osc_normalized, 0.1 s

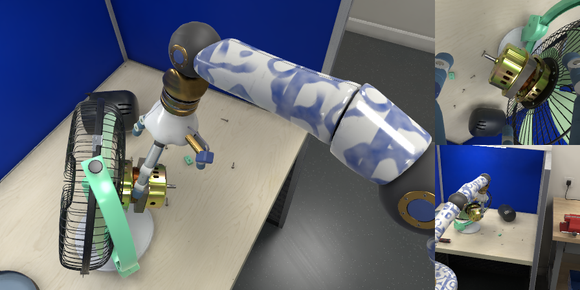R 181 646 244, -25 26 -93, -56 75 36, 142, tips 0 -82 147, 71 41 146, -71 41 147. Camera -73 364 775, 51 31 -80, 48 -88 -3

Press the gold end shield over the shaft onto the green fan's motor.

[0.052, -0.065, 0.057, 0.000, 0.000, 0.000, -1.00, 0.000, 0.000, 0.000, 0.000, 0.000, 0.000, 0.000, 0.000, 0.000]
